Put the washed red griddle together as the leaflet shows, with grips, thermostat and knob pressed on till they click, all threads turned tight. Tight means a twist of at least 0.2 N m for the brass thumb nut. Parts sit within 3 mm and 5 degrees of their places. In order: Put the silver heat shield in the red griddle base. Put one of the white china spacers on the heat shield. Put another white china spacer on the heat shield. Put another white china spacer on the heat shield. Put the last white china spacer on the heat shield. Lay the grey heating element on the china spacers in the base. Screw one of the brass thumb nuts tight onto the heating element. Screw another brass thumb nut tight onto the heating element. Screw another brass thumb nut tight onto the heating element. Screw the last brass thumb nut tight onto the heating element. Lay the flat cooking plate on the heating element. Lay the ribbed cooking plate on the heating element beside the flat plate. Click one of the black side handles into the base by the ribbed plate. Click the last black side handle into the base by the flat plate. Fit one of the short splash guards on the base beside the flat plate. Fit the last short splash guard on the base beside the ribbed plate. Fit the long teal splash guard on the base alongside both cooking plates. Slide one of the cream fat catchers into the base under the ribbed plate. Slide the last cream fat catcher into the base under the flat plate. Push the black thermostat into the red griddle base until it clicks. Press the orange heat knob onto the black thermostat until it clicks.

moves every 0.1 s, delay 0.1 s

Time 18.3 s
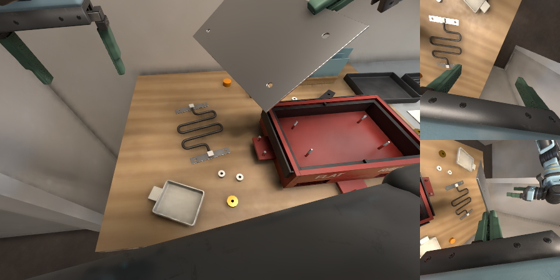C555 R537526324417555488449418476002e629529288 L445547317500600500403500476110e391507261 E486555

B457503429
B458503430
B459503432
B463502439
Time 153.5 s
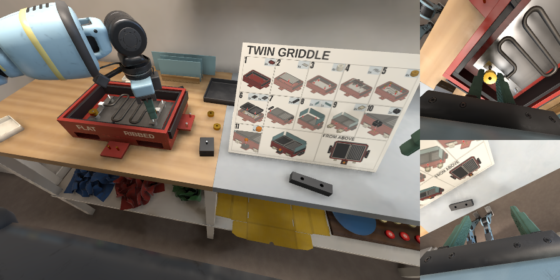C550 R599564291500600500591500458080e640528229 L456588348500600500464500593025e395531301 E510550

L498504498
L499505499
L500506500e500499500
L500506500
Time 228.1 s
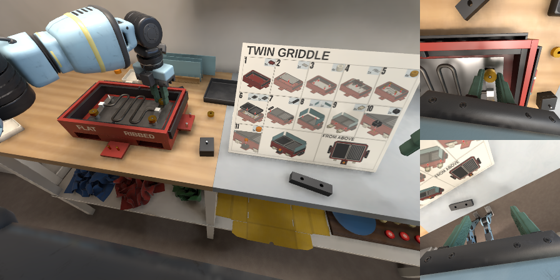C550 R599564291500600500591500458080e640528229 L458593370500600500592500461024e412536308 E510550

R517515470 L500486500
R520517464 L500473498
R521519462500501500500 L499469489500496500500
R521519462 L497474478500492500500e483483493
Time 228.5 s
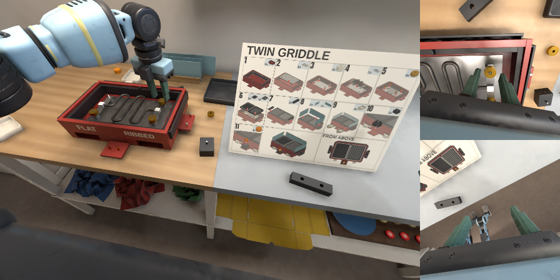C550 R605569281500600500591500458080e643535214 L458589370500600500592500461037e412534308 E510550

R521519461 L495483467500488500500
R521519461 L494491457500484500500
R519518464 L493494452500482500500
R517515469e489516461 L493494452499483500500
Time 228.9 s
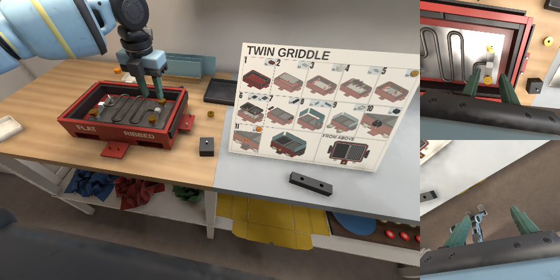C550 R614578264500600500590500457080e642543192 L456579358500600501597500474037e400529303 E510550

R513512477 L494495452499483500500
R509508485 L494495452499482500500e475494482
R505504492 L494495455499483500500
L495496459499485500500
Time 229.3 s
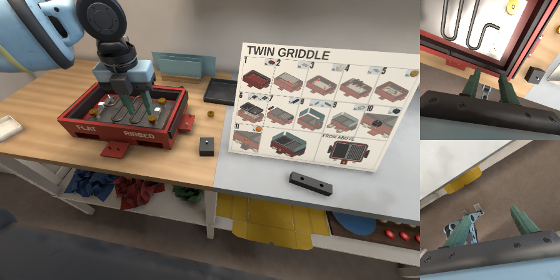C550 R621584251500600500590500457080e639548179 L453576335500600501600500504037e388527295 E510550

L496497469499489500500
L497498480499492500500
L499499490
L500500497500499500500
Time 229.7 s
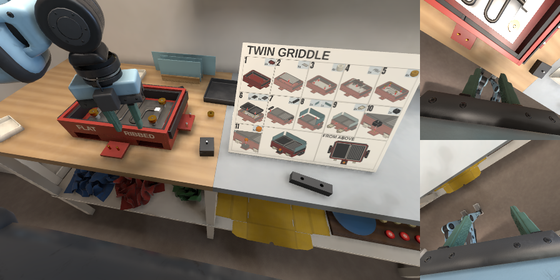C550 R622584250500600500590500457080e638548178 L452574321500600500598500522037e382526290 E510550

hold
hold
B501499501
B504495503
B509489506
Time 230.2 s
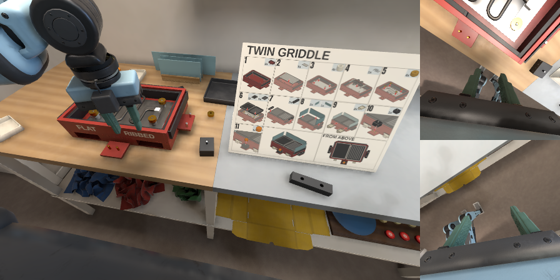C550 R622584250500600500590500457080e638548178 L452574320500600500597500523037e382526290 E510550

B513482509
B517477513
B521473515
B524470517
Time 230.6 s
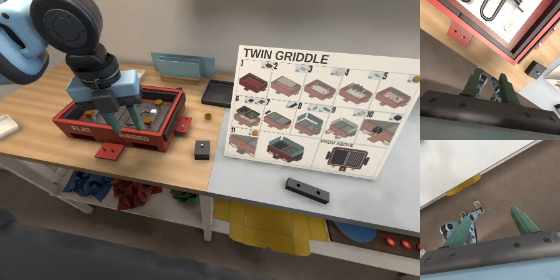C550 R622584250500600500590500457080e638548178 L452574320500600500597500523037e382526290 E510550

B525468518
B526466519
B527466519
B527467519
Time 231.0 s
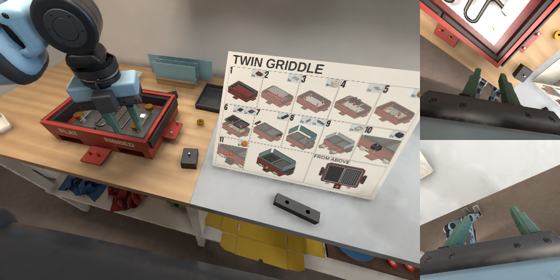C550 R622584250500600500590500457080e638548178 L452574320500600500597500523037e381526290 E510550

B525469519
L499500500 B523471517
B520474515
B516478512
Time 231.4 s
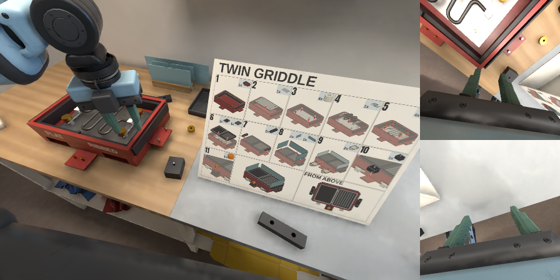C550 R622584250500600500590500457080e640548179 L452574320500600500597500523037e382526290 E510550

B512483509
B509489506
B504495503
hold
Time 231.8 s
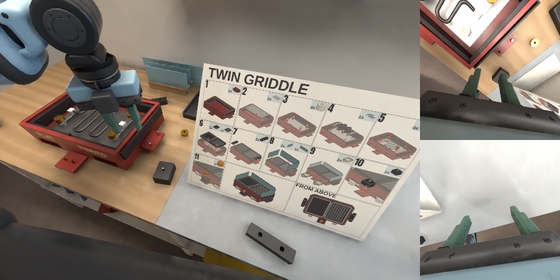C550 R621584250500600500590500457080e638548178 L452574320500600500597500523037e381526290 E510550

B500500501
B501499501
B502497501
B503496502
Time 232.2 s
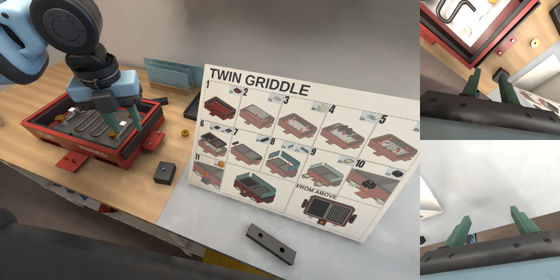C550 R622584250500600500590500457080e639548178 L452574320500600500597500523037e382526290 E510550

R500500500 B503496502
B504496502
B504495503
B504494504
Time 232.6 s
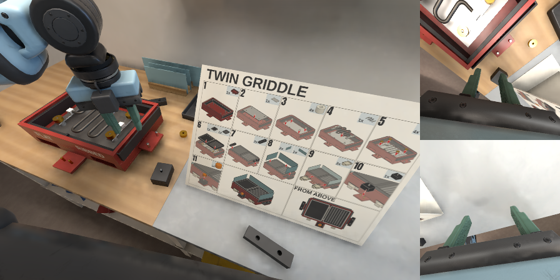C550 R622584250500600500590500457080e638548178 L452574320500600500597500523037e382526290 E510550

B505494504
B505493503
B505493503
B506493504
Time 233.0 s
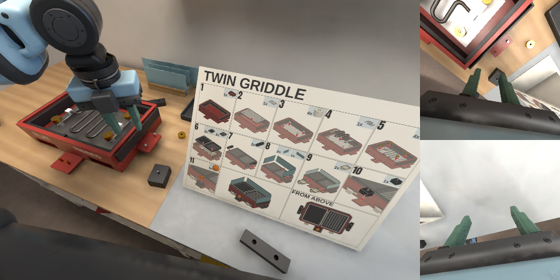C550 R622584250500600500590500457080e638548178 L452574320500600500597500523037e382526290 E510550

B506492505
B506492505
B506492505
B506492504
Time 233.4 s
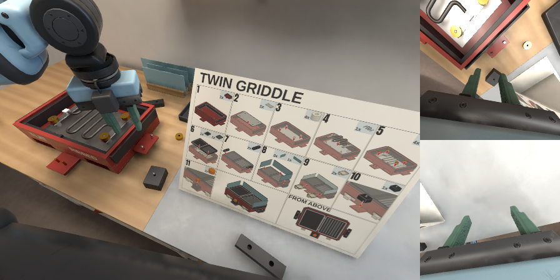C550 R622584250500600500590500457080e638548178 L452574320500600500597500523037e381526290 E510550

B506491504
B507491505
B507492505
B506492505
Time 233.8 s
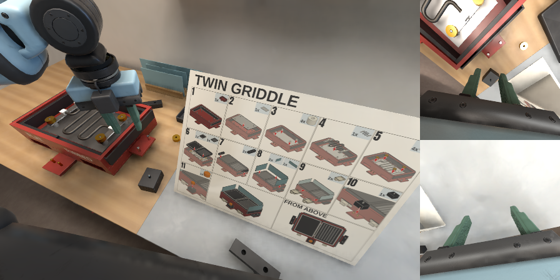C550 R622584250500600500590500457080e638548178 L452574320500600500597500523037e381526290 E510550

B506492505
B506492504
B506492504
B505493504
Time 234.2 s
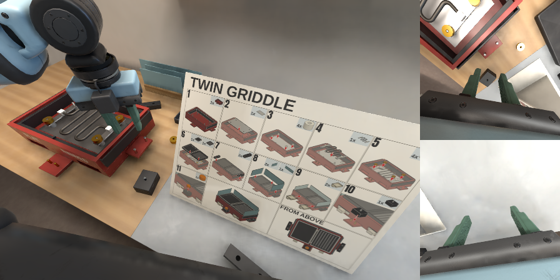C550 R622584250500600500590500457080e638548178 L452574320500600500597500523037e381526290 E510550

B505493504
B505494503
B505494503
B504495503
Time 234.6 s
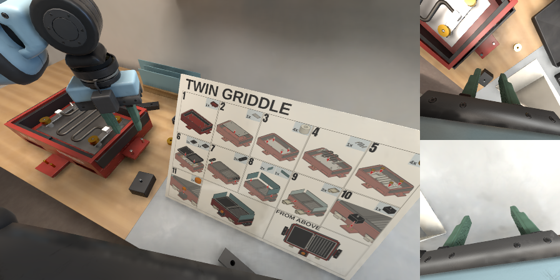C550 R622584250500600500590500457080e638548178 L452574320500600500597500523037e381526290 E510550

B503496503
B503496502
B502497502
B502497502
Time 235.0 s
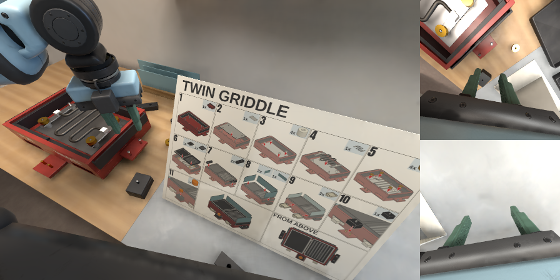C550 R622584250500600500590500457080e638548178 L452574320500600500597500523037e382526290 E510550

hold
hold
hold
hold
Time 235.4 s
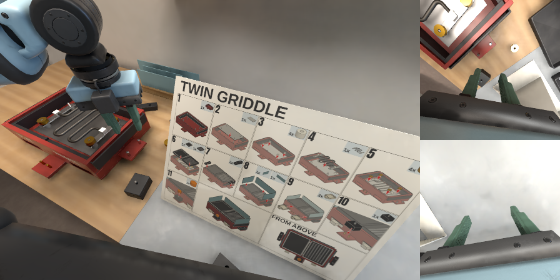C550 R621584250500600500590500457080e638548178 L452574320500600500597500523037e381526290 E510550

hold
hold
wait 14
L501501501500499500503
L505507505498496499500
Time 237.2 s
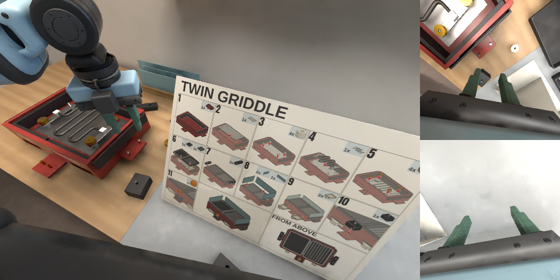C550 R622584250500600500590500457080e638548178 L452574320500600500597500523037e381526290 E510550

L510514510496493498500
L514521515495490498500
L517525519494488498500
L519527520494487497500
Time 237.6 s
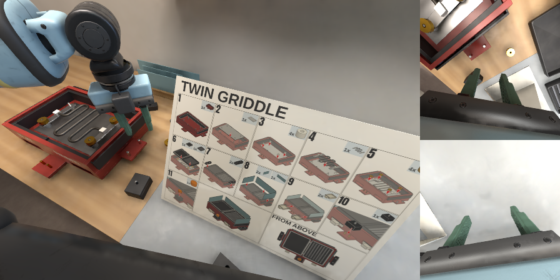C550 R622584250500600500590500457080e638548178 L456581325503600494594500535040e385529293 E510550

L519527520494487497500
L518525519494487497500e519510513
L516522517495489497500
L512516513497492498500
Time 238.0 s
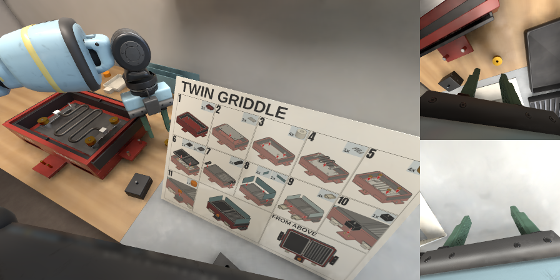C550 R622585251500600500590500457080e638548178 L464593334509599485585500552040e394535300 E510550

L508512508498494498500
L505505504499497499500
hold
L500500500500500500500
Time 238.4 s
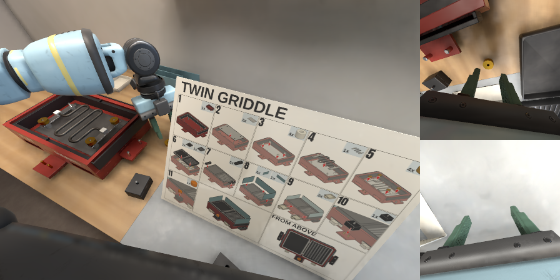C550 R622585251500600500590500457080e638548178 L468597337512598483581500558040e398538303 E510550

hold
Re500507502 L499501499e499505501
L498509498
L497517497
L498517498
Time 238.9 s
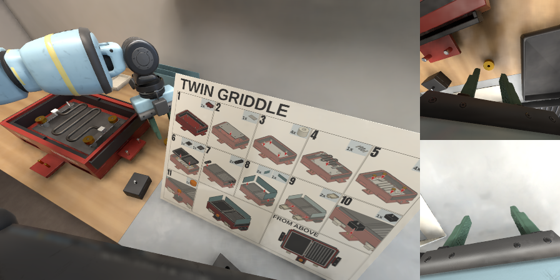C550 R621583250500600500590500457080e638548178 L467597336512598483581500558040e397538302 E510550

L498518498
L499516499
L500513499
L500508500
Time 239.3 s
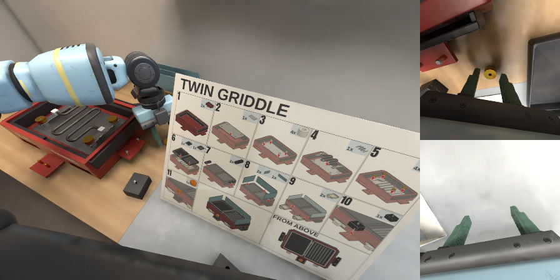C550 R621583250500600500590500457080e638548178 L466605335512598483581500558040e397541302 E510550

hold
hold
L500499500500500500460
hold
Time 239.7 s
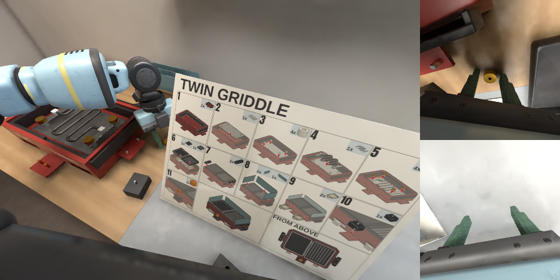C550 R621583250500600500590500457080e638548178 L466607335512598483581500558040e397542302 E510550

hold
hold
hold
hold
L499487499500499500500
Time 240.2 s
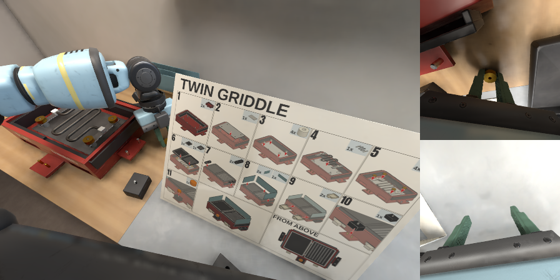C550 R621583250500600500590500457080e638548178 L466607335512598483581500558023e397542302 E510550

L497473499500497500500e495486497
L491462497500493500500e489480493
L484458496500489500500e482481488
L475457498500486500500e477484484
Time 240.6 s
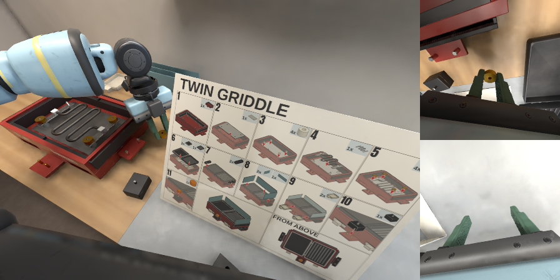C550 R621583250500600500590500457080e638548178 L463594334513598484576500565023e394537300 E510550

L467461501500485500500e474487481
L461468504500486500500e475489479
L457473507500486500500
L454480510499486500500
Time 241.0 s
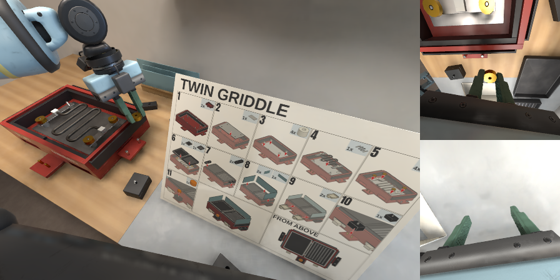C550 R621583250500600500590500457080e638548178 L451579335516598488562499578023e383531292 E510550

L451485512500487500500
L450490513500487500500
L450494514500487500500e485500483
L450497516500487501500e489499487
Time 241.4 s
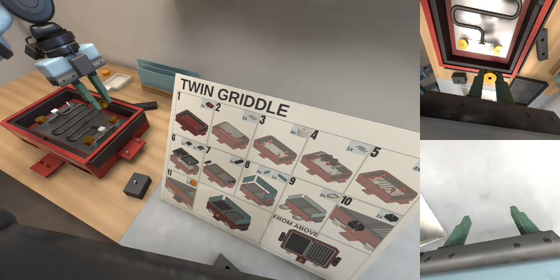C550 R621583250500600500590500457080e638548178 L427572340520598491543499590023e374531284 E510550

L451500517500487501500e492503491
L452504519500486500500e494504493
L452507521500485500500e497502496
L454510523501485501500
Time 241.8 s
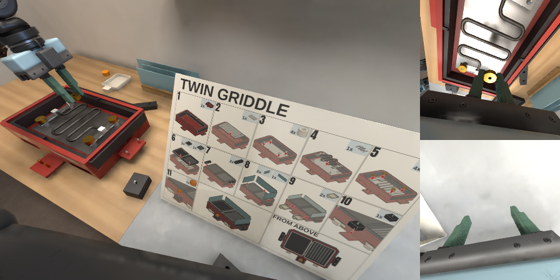C550 R621583250500600500590500457080e638548178 L405573348521598495523500597023e370532279 E510550

L457513526501485501500
L463517529500484500500
L469521529500484500500
L478520525501487501500
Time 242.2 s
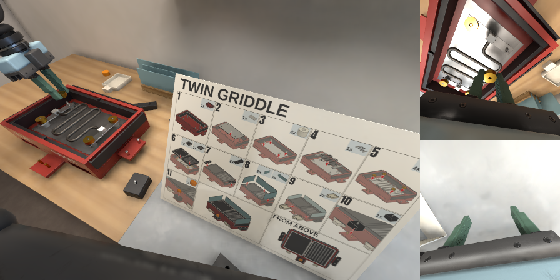C550 R621583250500600500590500457080e638548178 L388578358522598500502500600023e372534282 E510550

L487515519501491501500
L495508511
hold
hold
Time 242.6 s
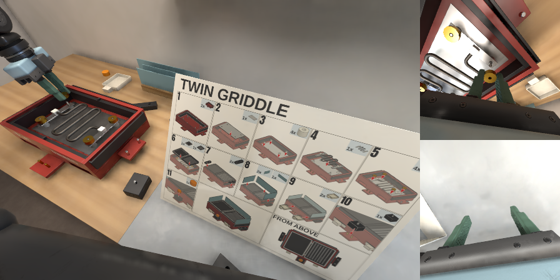C550 R621583250500600500590500457080e638548178 L381585366521598503488499599023e378536288 E510550

L500500500
hold
L499502500
L498504499
L497504498
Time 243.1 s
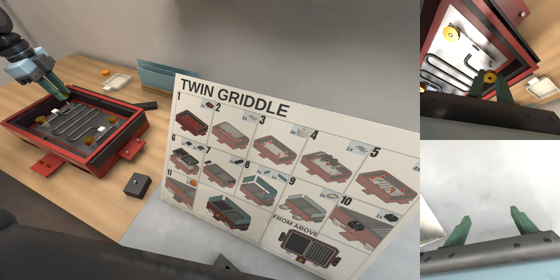C550 R621583250500600500590500457080e638548178 L381585366520598503488499599023e378536288 E510550

L497504498
L497505499
L498505499
L499505500
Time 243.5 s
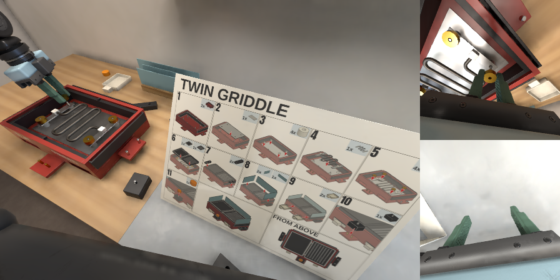C550 R621583250500600500590500457080e638548178 L380587365520598503488499599023e377537287 E510550

L500505500
L501506500
L500506500
L500505500
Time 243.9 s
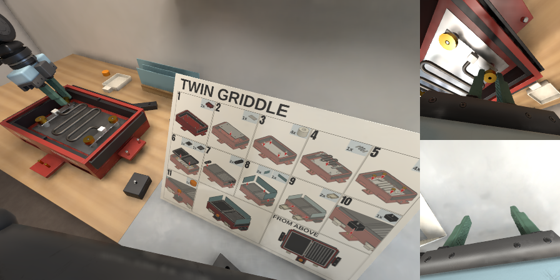C550 R621583250500600500590500457080e638548178 L379589365520598503488499599023e377538287 E510550

L500505500
L500506500
L500507500
L500500500
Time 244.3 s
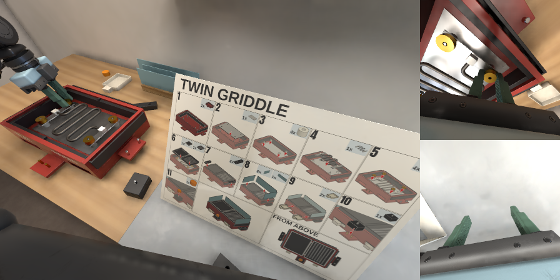C550 R621583250500600500590500457080e638548178 L379591365521598503488499599023e377539287 E510550

hold
hold
hold
hold
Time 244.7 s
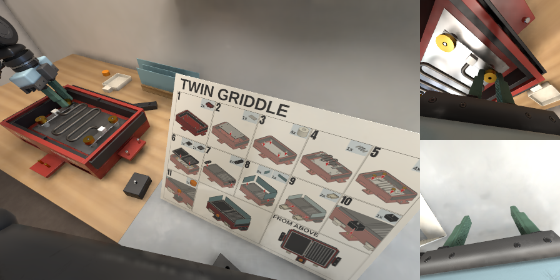C550 R621583250500600500590500457080e638548178 L379591365520598503488499599023e376539287 E510550

hold
L500500500500500499511
hold
hold
hold
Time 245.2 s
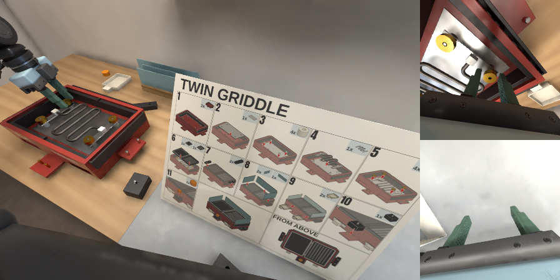C550 R621583250500600500590500457080e638548178 L379591365521598503488499599034e377539287 E510550

L500500500500500502500
L500501500500499506500
L500501500499499510500
L500501500499500511500
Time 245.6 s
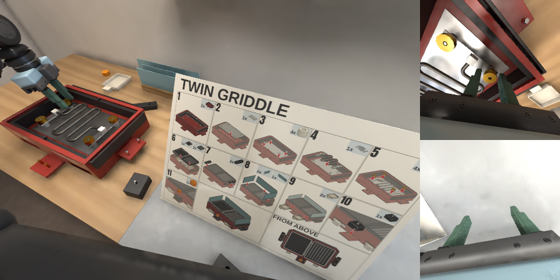C550 R621583250500600500590500457080e638548178 L379591365517598503487499599034e376539287 E510550

L500501500499500510500
L499501500499500508500
L500500500499500505500
hold
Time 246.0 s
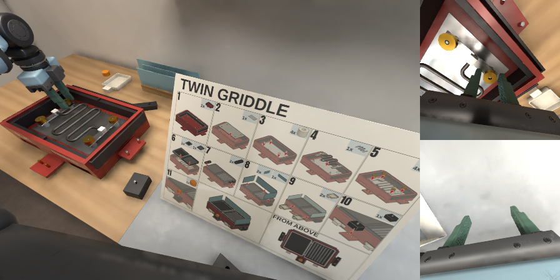C550 R621583250500600500590500457080e638548178 L379592365502600501487499599034e377537287 E510550

hold
hold
L500500501500523500486
L500500501500547501500
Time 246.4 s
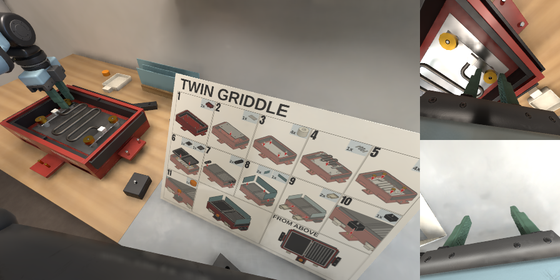C550 R621583250500600500590500457080e638548178 L379591365501600501492499600034e377537288 E510550

L500501500501554501500e499498500
L500500501501555500500
L500500501501555500500
L500500501501547501509
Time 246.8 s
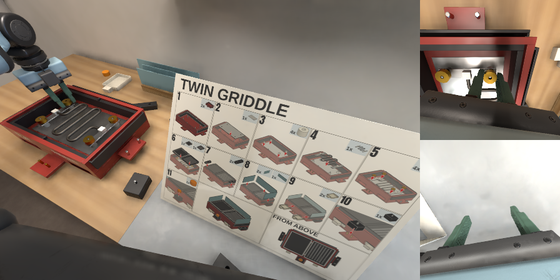C550 R621583250500600500590500457080e638548178 L379592365501600501559499580025e377537288 E510550

L500500501501509500500
L500500501500467499500e500498499
L500501500499448500500
L501500500500446500500
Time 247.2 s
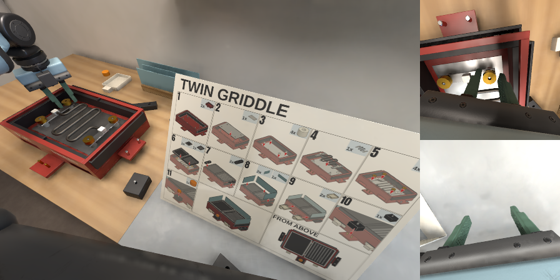C550 R621583250500600500590500457080e638548178 L379592365501600501563498578034e377538288 E510550

L500500500500445499500e499499498
L499500500500444499500
L500500500499445499500
L501500500499445499500e501498500
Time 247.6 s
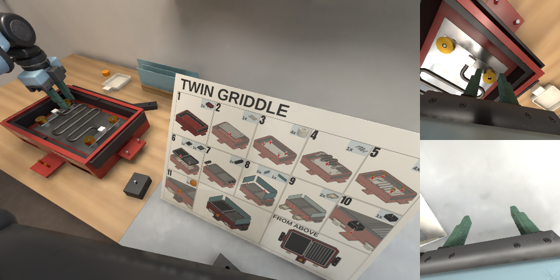C550 R621583250500600500590500457080e638548178 L379592365501600501484499599034e377537288 E510550

L500500500500445499500
L500500500500445500500
L499501499499445500500
L500500500499445499500e501497500
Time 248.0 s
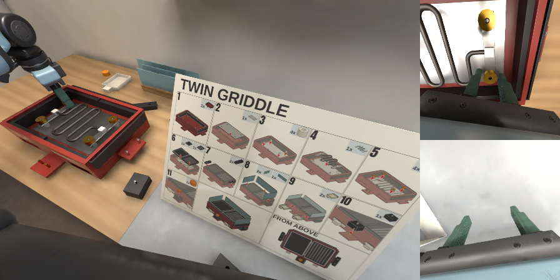C550 R621583250500600500590500457080e638548178 L379592365500600501416500555034e377537288 E510550

L500500500500445499500
L500499500500446499500
L500500500500445499500
L500500500499445499500e501498501
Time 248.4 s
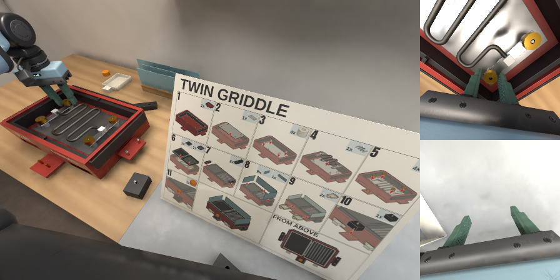C550 R621583250500600500590500457080e638548178 L379592365501600501401501485034e377537288 E510550

L500500500499445499500
L500500500500445500500
L500501499500445500500
L500500500500445499500e499497499
